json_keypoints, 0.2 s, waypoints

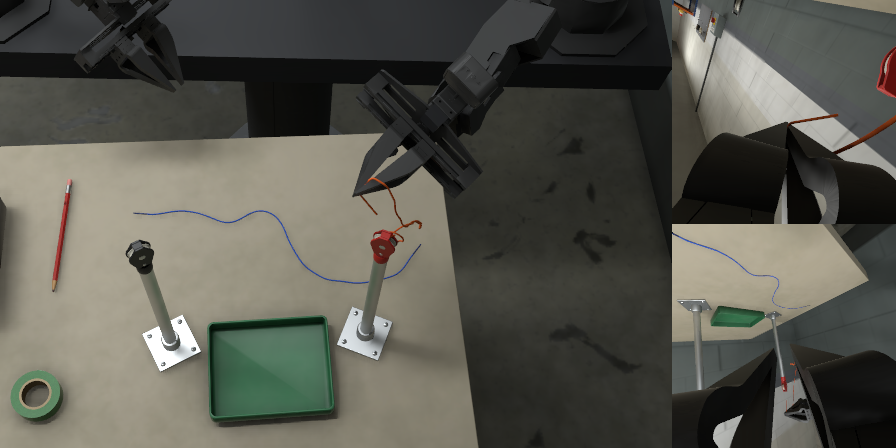R 328 -143 183, 56 68 -48, -79 61 -5, 14. L 586 87 372, 75 -66 10, 66 71 -26, 0. Camera 1031 22 1178, -45 4 -89, 1 100 4
{"right": {"points": [260.5, -224.9, 240.5, 340.8, -153.7, 184.2, 314.2, -133.1, 182.5]}, "left": {"points": [496.6, 166.0, 360.3, 592.6, 93.9, 369.5, 579.4, 79.8, 374.8]}}

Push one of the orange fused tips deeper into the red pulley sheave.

{"right": {"points": [260.4, -225.0, 240.3, 340.7, -153.9, 184.0, 314.1, -133.2, 182.3]}, "left": {"points": [500.4, 159.4, 354.2, 595.4, 86.1, 365.1, 581.8, 71.8, 368.3]}}
